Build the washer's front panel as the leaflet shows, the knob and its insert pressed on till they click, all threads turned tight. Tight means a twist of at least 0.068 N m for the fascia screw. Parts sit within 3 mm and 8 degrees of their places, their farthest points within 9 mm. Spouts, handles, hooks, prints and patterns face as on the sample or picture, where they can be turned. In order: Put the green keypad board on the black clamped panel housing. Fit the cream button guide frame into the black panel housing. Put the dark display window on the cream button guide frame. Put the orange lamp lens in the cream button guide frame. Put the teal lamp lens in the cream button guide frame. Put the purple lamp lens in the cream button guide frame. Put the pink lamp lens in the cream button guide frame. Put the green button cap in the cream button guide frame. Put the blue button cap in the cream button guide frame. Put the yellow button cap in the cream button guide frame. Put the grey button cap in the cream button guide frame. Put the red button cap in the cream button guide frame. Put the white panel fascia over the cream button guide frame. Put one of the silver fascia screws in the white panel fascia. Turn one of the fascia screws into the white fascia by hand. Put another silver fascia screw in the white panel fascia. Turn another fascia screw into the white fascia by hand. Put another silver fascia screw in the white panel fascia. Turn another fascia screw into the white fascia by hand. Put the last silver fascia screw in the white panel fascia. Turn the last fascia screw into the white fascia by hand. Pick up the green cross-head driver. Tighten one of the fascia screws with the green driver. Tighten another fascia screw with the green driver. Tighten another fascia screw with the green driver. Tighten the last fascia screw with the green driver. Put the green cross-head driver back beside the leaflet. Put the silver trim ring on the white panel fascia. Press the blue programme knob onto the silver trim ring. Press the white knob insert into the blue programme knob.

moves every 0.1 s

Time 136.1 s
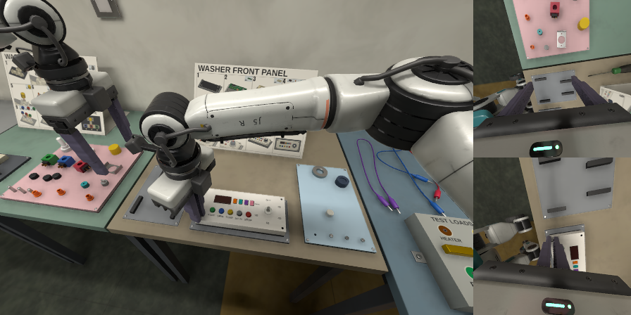C545 R477604304500600500544500590007e552527299 L428579331500600500515500599101e382510272

R500500500500523500500
R500500500500545500500
R500500500500552500500
R500500501500552500500
R501500501500553500500
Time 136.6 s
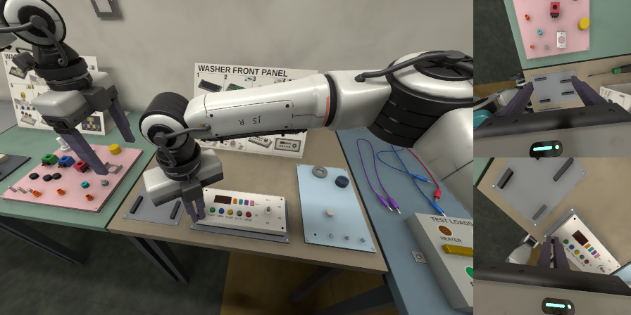C545 R477604304500600500592500538007e552526299 L428579331500600500515500599101e382510272

R501500501500553500500
R501500501500553500500e499490498
R501500501500553500500
R501500501500553499500
R502501501500553499500
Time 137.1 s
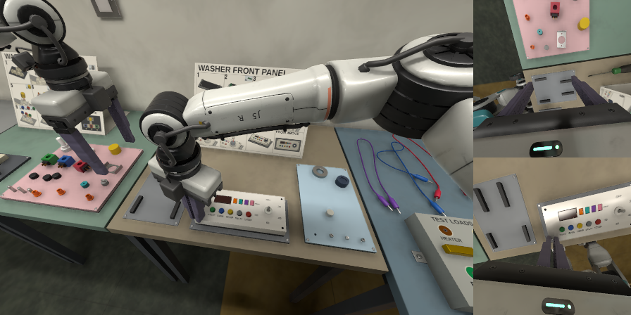C545 R477603304500600500582500443007e551522298 L428579331500600500515500599101e382510272

R502501501501553500500
R502501501501553500500
R502501500500553499500
R502501500500553499500
R502501500500552499500
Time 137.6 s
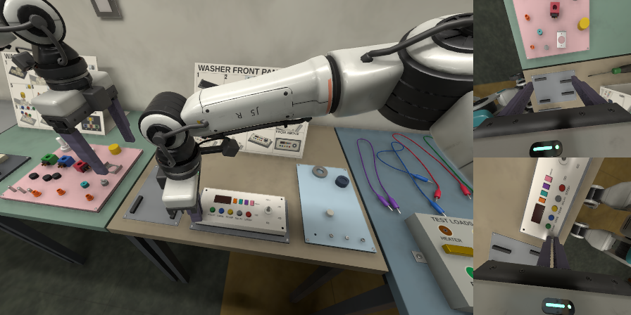C545 R477604304499600500507500400007e550518297 L428579331500600500515500599101e382510272

R502501500500552500500
R502501500500553500500e497488496
R502501499499553500500
R502501499499553499500
R502501499499553499500
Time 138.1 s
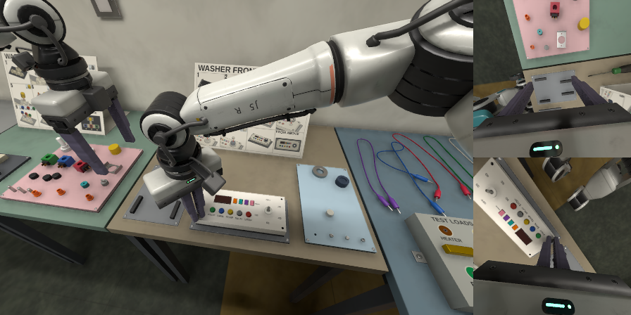C545 R477604305499600500420499440007e548513295 L428579331500600500515500599101e382510272

R502501499500553499500
R502501499500553499500
R501501499500552500500
R501501499499552500500e492486493
R501501499499553500500
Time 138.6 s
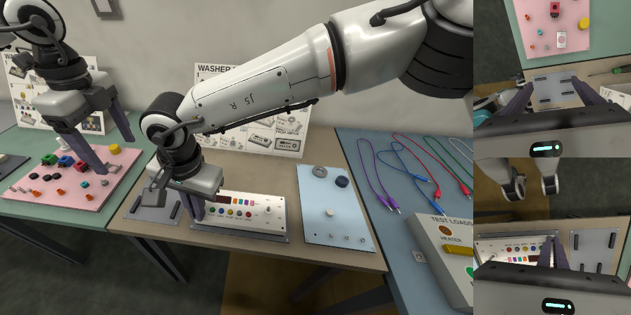C545 R477604305499600501406499534007e545506292 L428579331500600500515500599101e382510272

R501501499500553499500
R501501499500553499500
R501501499500549500510
R500501499500530500506
R500501500500511499500
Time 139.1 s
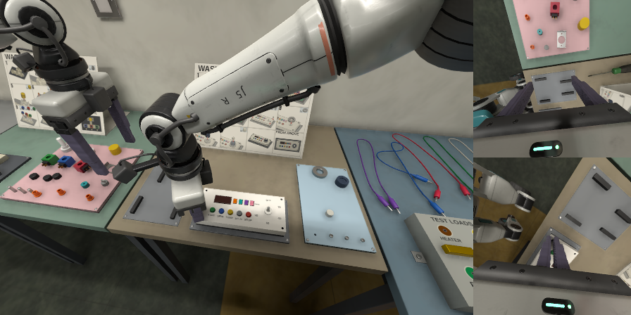C545 R477604305500600501474499597007e541500288 L428579331500600500515500599101e382510272

hold
hold
hold
hold
hold
R500500500500478500500
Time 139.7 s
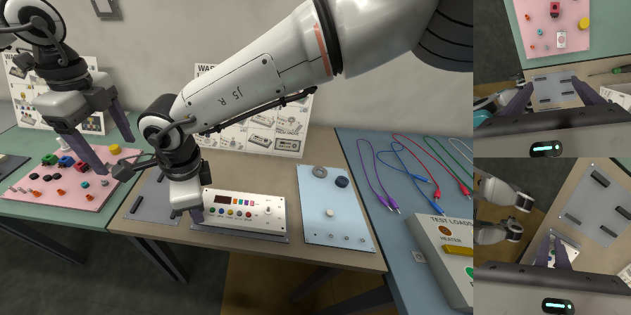C545 R477604305500600501472499596013e541500288 L428579331500600500515500599101e382510272

R500500500499455500500
R500500500499447500500
R500500500500447500500
R500500500500447500500
R500500500500447500500
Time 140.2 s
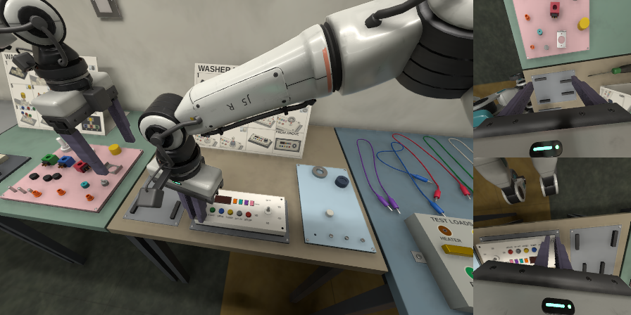C545 R477604304500600500408500538013e545507292 L428579331500600500515500599101e382510272

R500500500500448501500
R500500500500448500500
R500500500500447500500
R500500500500447500500
R500500500500447500500
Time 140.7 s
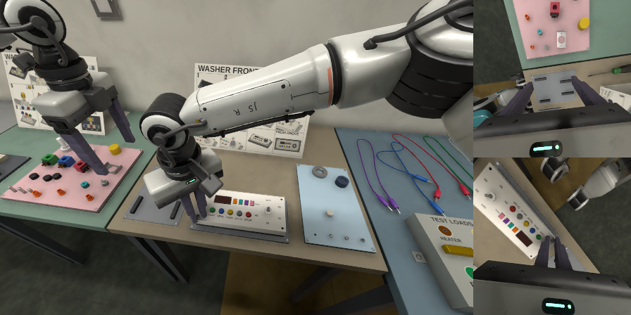C545 R477604304500600500423500436013e548514295 L428579331500600500515500599101e382510272

R500500500500447500500
R500500500500447500500
R500500500500447500500e502506502
R500500500500447500500
R500500500500447500500
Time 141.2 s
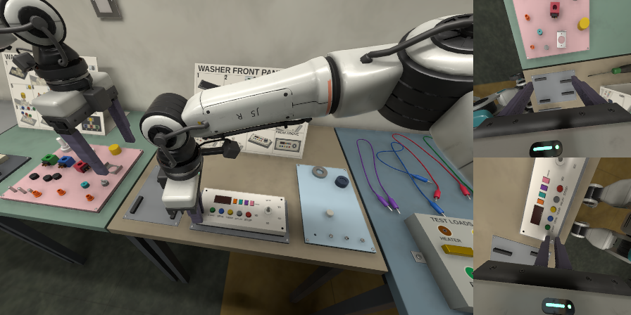C545 R477604305500600500513500401013e550519297 L428579331500600500515500599101e382510272

R500500500500447500500
R500500500500447500500
R500500500500447500500
R500500500500447500500
R500500500500448499500
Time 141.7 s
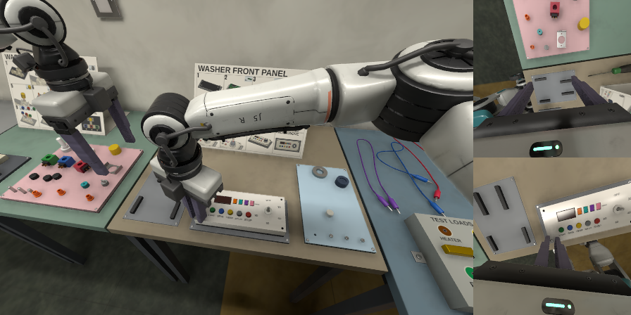C545 R477604305500600500590500457013e551524298 L428579331500600500515500599101e382510272

R500500499500448499500
R500500499500447500500
R500500500500447500500e501501500
R500500500500447500500
R500500500500447500500
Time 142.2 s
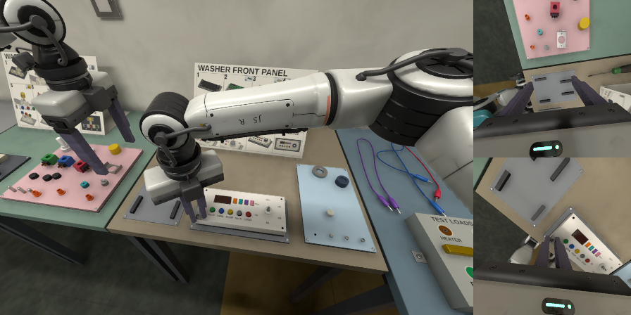C545 R477604304500600500585500552013e552526299 L428579331500600500515500599101e382510272

R500500500500447500500
R500500500500451500500
R500500501500469500500
hold
R500500500
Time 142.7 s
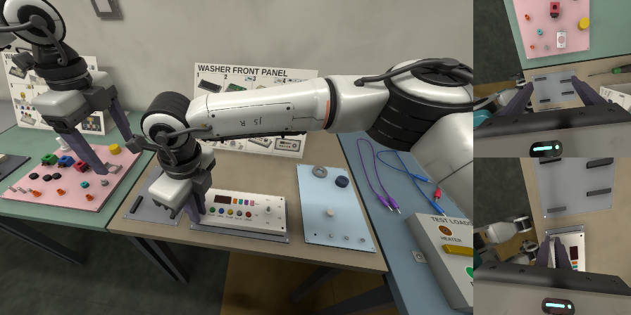C545 R477604305500600500543500590013e552528299 L428579331500600500515500599101e382510272

R500500500500500500487
hold
hold
hold
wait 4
R500500500501522500500
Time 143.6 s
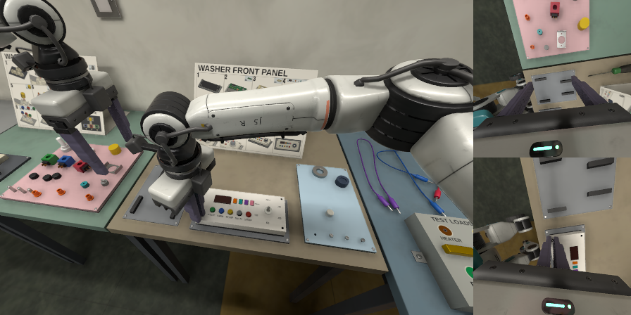C545 R477604304500600500543500590007e552528299 L428579331500600500515500599101e382510272

R500500500501544500500
R500500500500552500500
R500500501500553500500
R501500501500553500500
R501500501500553500500e498492499
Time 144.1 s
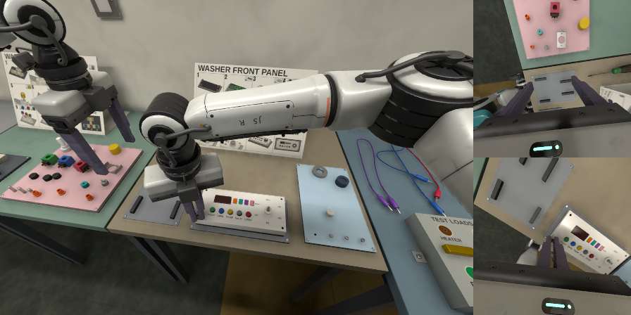C545 R477604304500600500598500520007e552526299 L428579331500600500515500599101e382510272

R501500501500553500500
R501500501500553500500
R501500501500553500500
R502500501500553500500
R502500501500553500500e498491498
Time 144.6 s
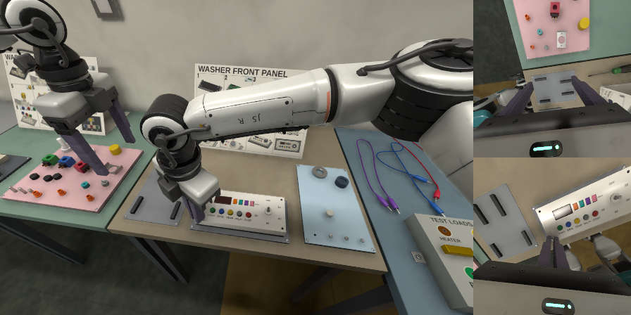C545 R477604304499600500570501429007e551523298 L428580331500600500515500599101e382510272

R502500501500553499500
R502500500500553499500
R502500500500553499500
R502500500500553500500
R502500500500553500500e497488496
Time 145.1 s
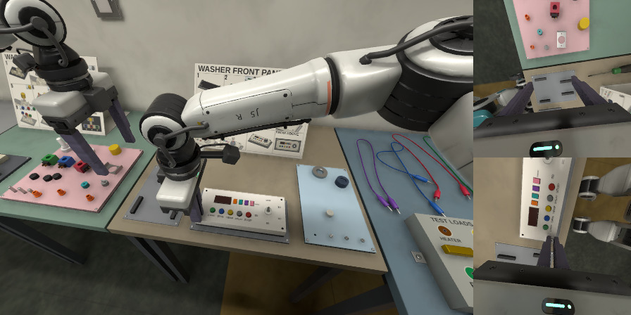C545 R477604304499600500488500401007e550519297 L428580331500600500515500599101e382510272

R502500500500553499500
R502500500499553499500
R502500499500553499500
R502500499500553499500
R502500499500553500500
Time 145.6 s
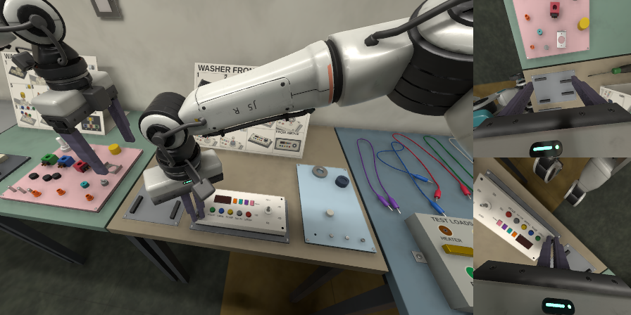C545 R477604305500600501406500465007e548512295 L428579331500600500515500599101e382510272

R502500499500553500500
R501500499499553499500
R501500499499553499500e492486493
R501500499500553500500
R501500499500553500500
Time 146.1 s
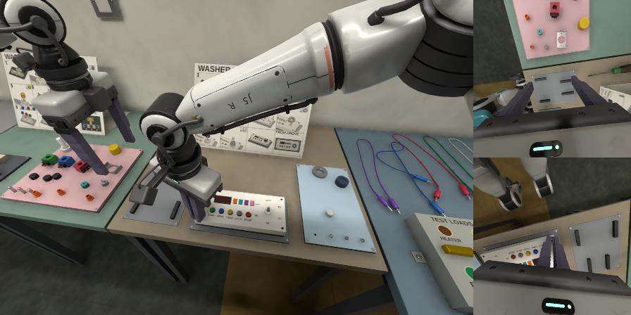C545 R477604305500600500420499560007e545506292 L428579331500600500515500599101e382510272

R501500499500553500500
R501500499500549499500
R500500499500531499500
hold
hold
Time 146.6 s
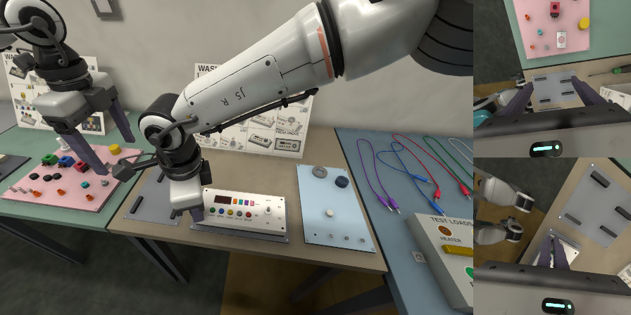C545 R477604305500600500475500597007e542501288 L428579331500600500515500599101e382510272

hold
R500500500500500500510
R500500500500500500507
hold
hold
R500497500
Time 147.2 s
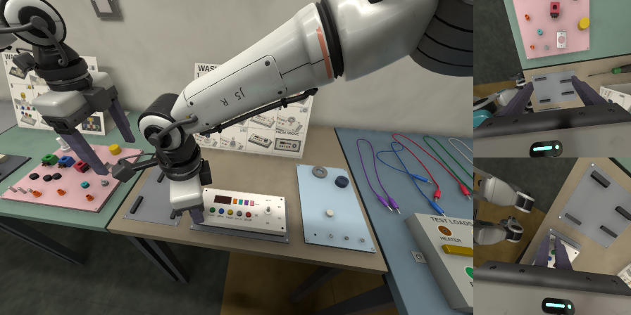C545 R477604304500600500475500597014e542501288 L428579331500600500515500599101e382510272

R501490500
R507484499500495500500
R518482498500487500500
R527486497500478500500
R532493496500469500503
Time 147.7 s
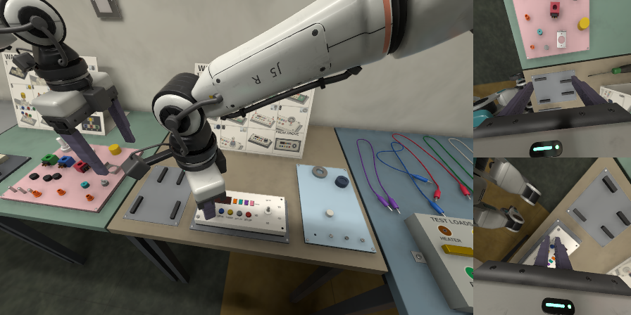C545 R486597303500600501452499588014e550497288 L428579331500600500515500599101e382510272

R536497496499464500500
R540499496499462500500
R542500495500462499500
R542501494500462499500
R541500495500462499500
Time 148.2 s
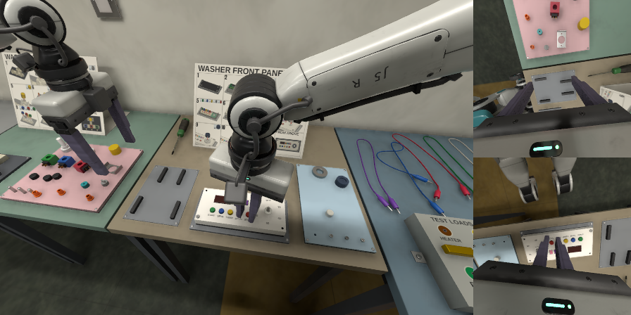C545 R508596301500600501406499535017e574499288 L428579331500600500515500599101e382510272

R542500496500462499500
R542500495500461499500
R542500495499461499500e541508486
R541500495499462500500
R542500495500462500500
